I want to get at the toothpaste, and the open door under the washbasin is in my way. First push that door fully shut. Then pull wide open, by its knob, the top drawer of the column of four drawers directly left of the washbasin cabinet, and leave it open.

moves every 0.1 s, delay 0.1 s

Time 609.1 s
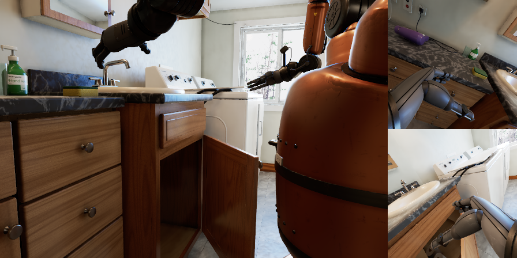C507 R556489517406535496499509600081t513490603i518589604m503590605r489590602e604401477 L459480398491535593598485515081t513510603i518411604m503411605r489410602e515394340

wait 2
Li501500500r500509501
Lm501500500r500536496
Li502500500m502500500r502554473
Lr502546457
Lr502523461
hold
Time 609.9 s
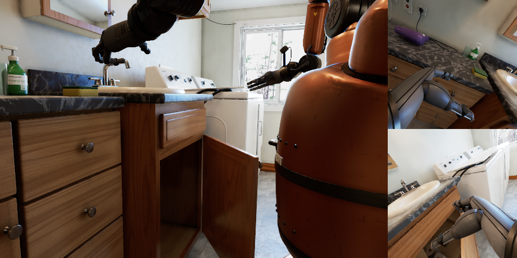C507 R556489516406535496499509600081t513490603i518589604m503590605r489590602e604401477 L459480398491535593598485515081t513510603i520411604m505411605r491466571e515394340

hold
R501502500t500501500i500499500m500499500r500499500 Lt500499500i500501500m500501500r500499495
R503511498502498498500t500512501i500488501m500488500r500488500 L499502501499500504500t500488501i500508501m500512500
R505523496505495496500t500511501i500488501 L499504502498500508500
R508536494507492494500t500507501i500494501m500489500r500490500 L498507504496501512500t500493501i500507501m500510500
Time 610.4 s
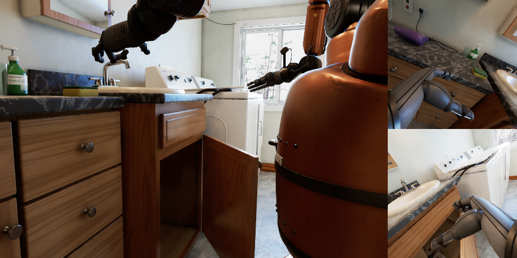C507 R557493516407537494497507600075t513496604i518582605m503584605r489583602e604405480 L459481398490536593598489515076t513505604i520416605m505417605r491466556e513396341

R510545493509490493500t500504500i500497500m500496500 L498508504495501515500t500496500i500505500m500504500
R511550492510489493500t500508500i500496500 L497508504495501516500t500497500i500501500m500501500
R511551492511488492500t500502500i500498500 L497509504494501516500t500488501i500504501m500504500r500500499
R511551491511488492500t500508500i500498500m500497500 L497509505493501516500t500497500i500501500m500502500r501500500
R510550491511487493500t500498500i500501500m500499500 L497508505493501516500t500501500i500502500m500501500
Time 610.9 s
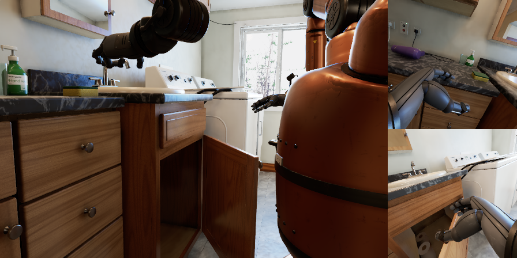C507 R563517512415550485479493597059t513505605i518575606m503577605r490577602e605424491 L457485400482540590598515513061t513496605i520421606m505423605r491466555e509401349

R510551491511487493500 L498508504493502516500m500498500r500500501
R509551491510487493500t500496500m500501500 L498508504493502516500
R509551491510487493500 L497508504493502515500m500499500e495516518
R508550490511487493500 L497508504492503515500t500501500
R505549490510486494500 L498508505491503515500
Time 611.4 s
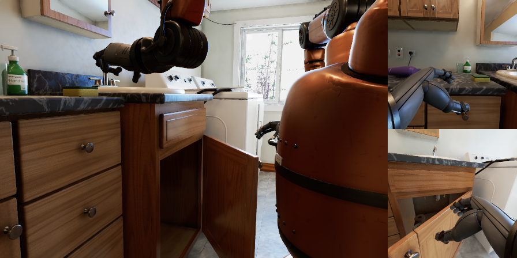C507 R569548506428566476451477584061t513503605i518576606m503576605r490577602e605455497 L455491402471546584588547504061t513497605i520423606m505423605r491466556e504412360

R502547489509487494500 L498507504492502514500
R496538490507491496500 L498506503493502511500
R491526492504495497500 L498505502495502508500
R493513495
R497503498501499500500 L499500500499500501500
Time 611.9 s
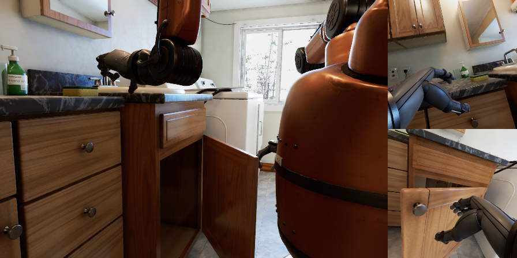C507 R568569501439574473435472571061t513503605i518576606m503576605r490577602e603470496 L454494404465549579576565494062t512498605i520423606m505423605r491466556e503417364

hold
hold
hold
hold
R494499498 L500502501498501503500
R487498496 L499505503495502507500
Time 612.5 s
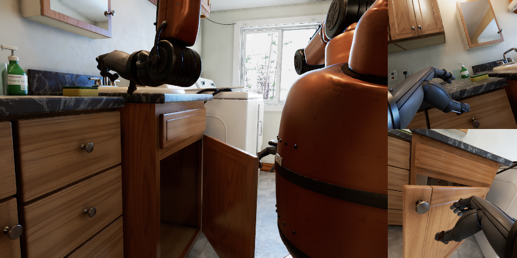C507 R567569501439574473435471570061t513503605i518576606m503576605r490577602e603471496 L454494404464550579576565493062t512498605i520423606m505423605r491466556e503417364

R483498495 L498507504492503511500
R482498494 L497508505490504513500
R481498494500501500500 L497508505489504514500
R480499493 L497508505489504514500
R477499492499501500500 L497508505488505513500e503511515
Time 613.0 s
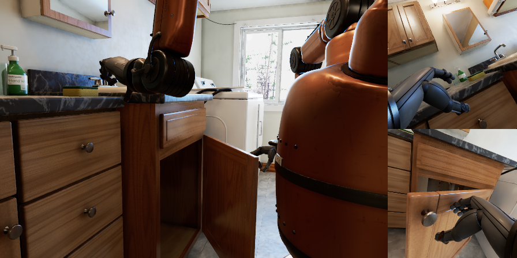C507 R558568498438574474436471571061t513503605i517576606m503576605r490577602e598469497 L452498407457554573558578476062t512498605i520423606m505423605r491466556e503423371

R474499492499502501500 L497509505488505513500
R472500493500502501500 L497509505488505513500
R470500493500502501500 L497508505487505512500
R470500494500502501500 L497508505487506511500
R470500495500502501500 L498509505486506511500
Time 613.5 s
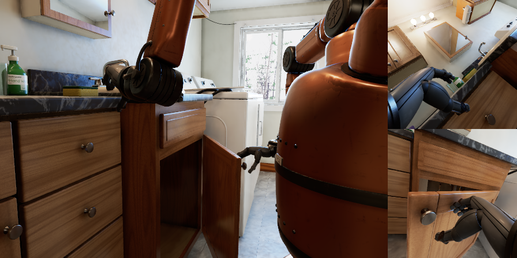C507 R542568494436573475438471573061t513503605i518576606m503576605r490577602e590470496 L450503409451559564535581452062t512498605i520423606m505423605r491466556e505428378

R470500496499502501500 L497510505486506511500
R470499496499502501500 L497510505486506511500
R470499497500502501500 L496509505486507510500e507508513
R470500498500502501500 L497510505486507509500e508508514
R470500499500502501500 L497510506486507509500
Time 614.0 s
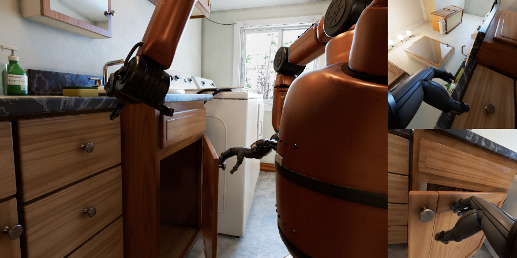C507 R527568493434572477441471576061t513503605i518576606m503576605r490577602e584471495 L448509411446564555514571431062t512498605i520423606m505423605r491466556e507432383

R470500500500502501500 L496510506486507508500
R470500501500503501500 L496510505485507508500
R470499502500503501500 L496510505485508508500
R470500502499502501500e486506495 L497509506485508507500
R470500503499502501500e488506495 L496509506485508506500
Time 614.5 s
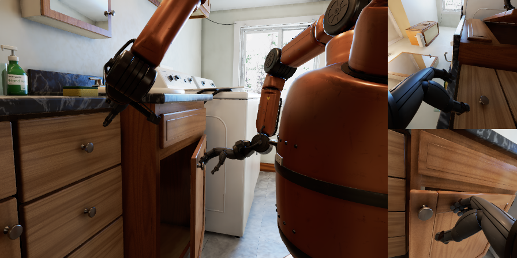C507 R508569493432570480446470578061t513503605i518576606m503576605r490577602e573474492 L446515414442569543491547412062t512498605i520423606m505423605r491466556e512436390

R471499505500502501500 L495509507485509506500
R473499505500502501500 L494509506485509505500
R476500504 L494509507485509505500e507510509
R479500504500502500500 L493508508485509504500e507511509
R483500504 L490510509485509504500
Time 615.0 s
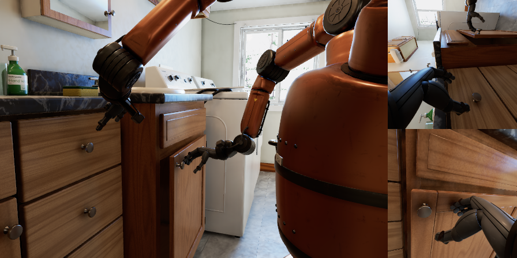C507 R493569496430569481449469580061t513503605i518576606m503576605r490577602e566477489 L442520418441574532471518406062t512498605i520423606m505423605r491466556e515441394

R486500504500501501500 L486511509486509503500
R489499503 L484513509491506502500
R492499502 L485513508496503501500
R496500500 L491508505498501500500
R499500500 L497502501
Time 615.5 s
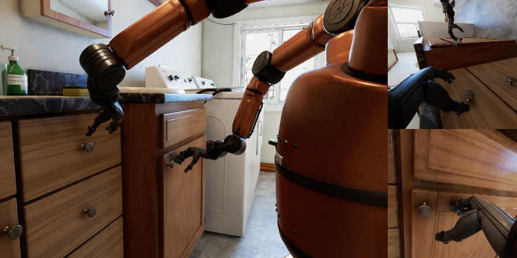C507 R487569497429568482450469581061t513503605i518576606m503576605r490577602e563478488 L435527422441577525461500408062t512498605i520423606m505423605r491466556e512449393

hold
hold
R507495500 L494506503t500496500i500504500m500505500
R516491501i500502500 L488513506
R525487501i500501500 L485518507m500505500
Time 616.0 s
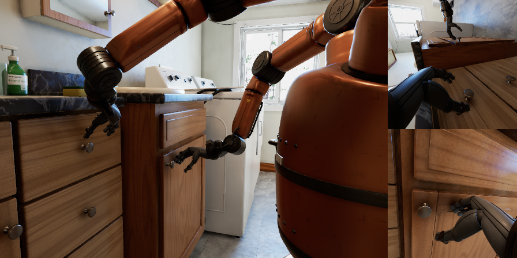C507 R489567497429568483450469581061t513503605i518576606m503576605r490577602e565476489 L432529423441577525461500408058t513496605i520425606m505426605r491466556e510453391

R530484501 L484518507t500496500i500504500m500505500
R532482501e522481512 L486515507m500505500
R531483501 L489513505t500496500i500504500m500505500
R524487501 L493509503t500496500i500504500m500505500
R516491501 L495504502t500496500i500504500m500505500
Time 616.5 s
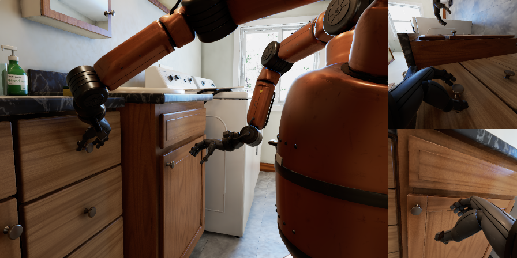C507 R504560498429568483451469581062t513502605i518577606m503576605r490577602e574467494 L425537427441577525461500408048t513492605i520430606m505432605r491466556e505463385

R508495500 L498502501t500496500i500505500m500505500
Lt500496500i500505500m500505500
Lt500496500i500505500m500505500
Lt500496500i500506500m500505500
Lt500495500i500506500m500505500
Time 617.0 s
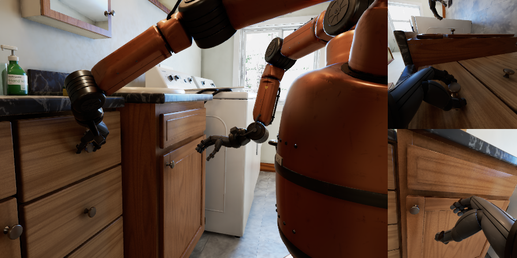C507 R508557498429568483450469581062t513502605i518577606m503576605r490577602e576465495 L424539427441577525461500408035t513486605i520437606m505440605r491466556e504465383

Lt500495500i500506500m500505500
Lt500495500i500502500m500505500
Lt500495500m500505500
Lt500495500m500505500
Lt500494500m500505500
